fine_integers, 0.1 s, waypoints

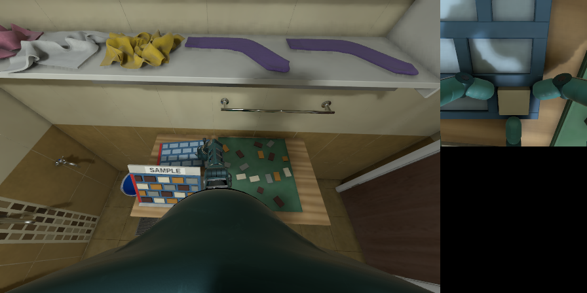R 547 91 13, 0 0 -100, -42 -91 0, 47, tips 0 -32 136, 27 16 136, -27 16 136. Base. Head 0 57. Camera 100 0 892, 54 0 -84, 0 -100 0
54730,9101,1322,-30694,6683,-25,4661,0,-3202,13634,2725,1574,13638,-2713,1566,13638,0,0,0,11,9997

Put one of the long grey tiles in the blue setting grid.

54730,9101,1522,-30679,6900,-94,4673,0,-3164,13638,2642,1531,13629,-2723,1541,13628,0,0,-2,38,9999
